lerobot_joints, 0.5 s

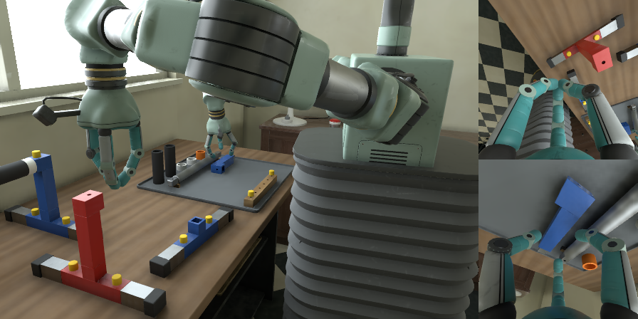R joints 104 43 -130 82 -111 85 -161, 542 -407 869, -4 -25 -97, 99 -14 0, 62, tips 0 -39 146, 34 20 147, -34 19 147. L joints 121 61 -111 98 -113 116 -12, 468 391 1061, 0 0 -100, 99 -14 0, 0, tips 0 8 146, 7 -4 147, -6 -4 147. Torso joints 352. Base. Camera 132 866 1280, 24 -92 -32, -96 -26 2
{"right_j1.pos": 103.7, "right_j2.pos": 43.3, "right_j3.pos": -130.2, "right_j4.pos": 81.6, "right_j5.pos": -110.6, "right_j6.pos": 84.8, "right_j7.pos": -161.0, "right_grip.pos": 43, "right_thumb_x.pos": 0.0, "right_thumb_y.pos": -38.7, "right_thumb_z.pos": 146.4, "right_index_x.pos": 33.8, "right_index_y.pos": 19.6, "right_index_z.pos": 146.8, "right_middle_x.pos": -33.7, "right_middle_y.pos": 19.3, "right_middle_z.pos": 146.6, "left_j1.pos": 121.1, "left_j2.pos": 61.1, "left_j3.pos": -111.3, "left_j4.pos": 97.6, "left_j5.pos": -113.3, "left_j6.pos": 115.5, "left_j7.pos": -12.3, "left_grip.pos": 0, "left_thumb_x.pos": 0.0, "left_thumb_y.pos": 7.6, "left_thumb_z.pos": 146.2, "left_index_x.pos": 7.1, "left_index_y.pos": -3.6, "left_index_z.pos": 146.6, "left_middle_x.pos": -6.0, "left_middle_y.pos": -4.0, "left_middle_z.pos": 146.6, "t1.pos": 352.2, "forward.pos": 0.0, "left.pos": 0.0, "turn_left.pos": 0.0}

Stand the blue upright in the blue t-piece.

{"right_j1.pos": 103.1, "right_j2.pos": 43.3, "right_j3.pos": -130.2, "right_j4.pos": 81.7, "right_j5.pos": -111.0, "right_j6.pos": 84.2, "right_j7.pos": -160.5, "right_grip.pos": 44, "right_thumb_x.pos": 0.0, "right_thumb_y.pos": -38.8, "right_thumb_z.pos": 146.4, "right_index_x.pos": 34.0, "right_index_y.pos": 20.0, "right_index_z.pos": 146.8, "right_middle_x.pos": -33.4, "right_middle_y.pos": 19.9, "right_middle_z.pos": 146.8, "left_j1.pos": 121.1, "left_j2.pos": 61.1, "left_j3.pos": -111.3, "left_j4.pos": 97.7, "left_j5.pos": -113.3, "left_j6.pos": 115.6, "left_j7.pos": -12.3, "left_grip.pos": 0, "left_thumb_x.pos": 0.0, "left_thumb_y.pos": 3.5, "left_thumb_z.pos": 144.6, "left_index_x.pos": 3.0, "left_index_y.pos": -1.5, "left_index_z.pos": 143.7, "left_middle_x.pos": -1.3, "left_middle_y.pos": -1.9, "left_middle_z.pos": 144.5, "t1.pos": 352.2, "forward.pos": -0.1, "left.pos": -0.1, "turn_left.pos": 0.0}
